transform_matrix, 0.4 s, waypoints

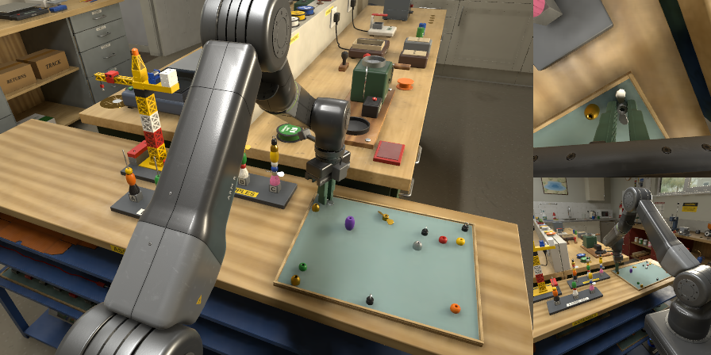R 669 96 24, 0 0 -100, 98 -18 0, 13. Base. Camera -19 -256 624, 64 50 -58, 60 -80 -3
matrix: 0.178 0.984 0.001 0.669 0.984 -0.178 0.003 0.096 0.003 0.000 -1.000 0.024; gripper: 0.013
base: 0.000 0.000 0.000

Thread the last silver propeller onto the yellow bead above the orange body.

matrix: 0.170 0.985 -0.002 0.657 0.985 -0.170 0.002 0.103 0.002 -0.002 -1.000 0.071; gripper: 0.009
